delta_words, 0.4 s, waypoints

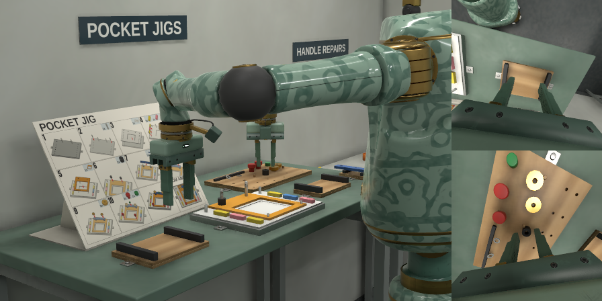R 113 427 2031, 0 100 -1, 100 0 -6, 31. L -102 353 1357, 0 100 0, -63 0 -78, 50. Base. Camera 479, 0 19 98, 100 2 0

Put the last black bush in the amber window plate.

R left 1 down 20 tipaway 0 L right 0
